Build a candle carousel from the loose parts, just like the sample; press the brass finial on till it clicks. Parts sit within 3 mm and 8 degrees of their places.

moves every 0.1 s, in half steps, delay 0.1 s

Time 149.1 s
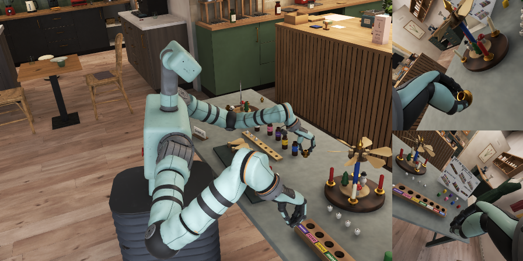C527 R549653420500600500600500501000t512536604i518544605m503541605e470655415 L604700587500600500401500514012t513475604i518448605m503452605e528683635

L488456601500478500500
L487462603502478501500
L486468605502478501500
L486474605500478500500
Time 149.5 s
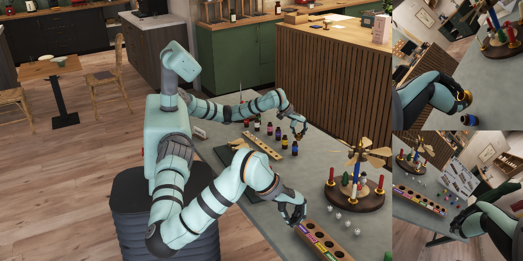C527 R549653419500600500600500501000t512536604i518544605m503541605e470655415 L601692612500600500400500495012t512475604i519448605m503452605e523681647

L486478605500480500500
L485480606500480500500
L484484608500478500500
L483488607502478501500e469492537
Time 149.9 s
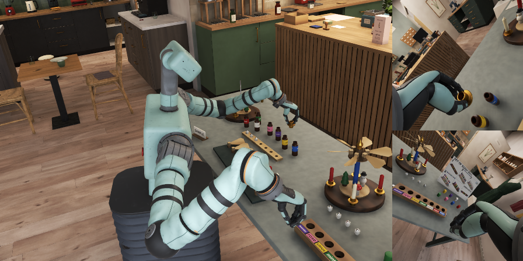C527 R549653420500600500600500501000t512536604i518544605m503541605e470655415 L598689632500600499402500481012t512475604i519448605m503452605e515678658

L484490605502478501500e470494533
L484492605500478500500t503487497e468490532
L484494605500478500500e468488529
L483498607500478500500e471490527
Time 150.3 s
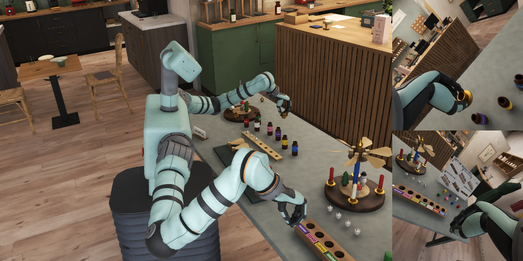C527 R549653420500600500600500501000t512536604i518544605m503541605e470655415 L594687656500600499406500465012t513475604i519448606m503452605e508676665

L481500606502480501500
L482502604503480499500
L482504604501478498500
L479510605500478500500
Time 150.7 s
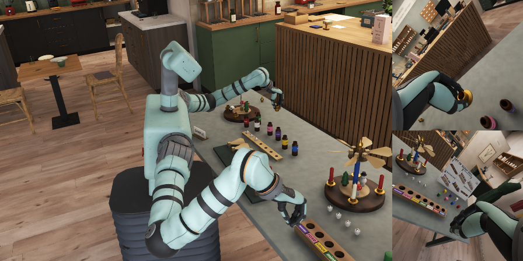C527 R549653420500600500600500501000t512536604i518544605m503541605e470655415 L591688679500600499413500451012t513475605i519448606m503452605e502673671

L477512604502478501500
L476514603503478499500
L475520600501478498500
L475524600501478498500
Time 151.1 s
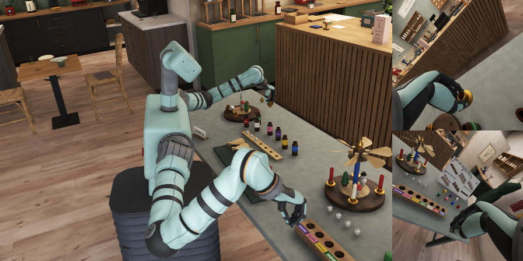C527 R549653420500600500600500501000t512536604i518544605m503541605e470655415 L585692702500600499422500437012t513475605i519448606m503452605e498671673

L474528597502480501500
L472534593502480501500
L468542589503478499500
L465548582503478499500
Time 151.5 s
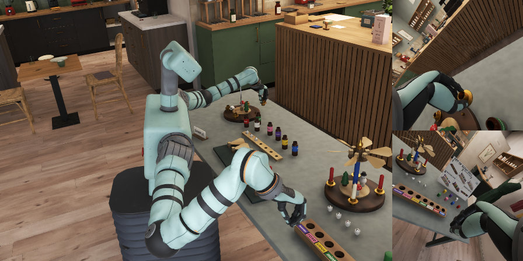C527 R549653420500600500600500501000t512536604i518544605m503541605e470655415 L579701723500600499434500425012t513475605i519448606m503452605e498669674

L468550563503482499500
L472546544503486499500
L479536527500490500500
L485526512500492500500
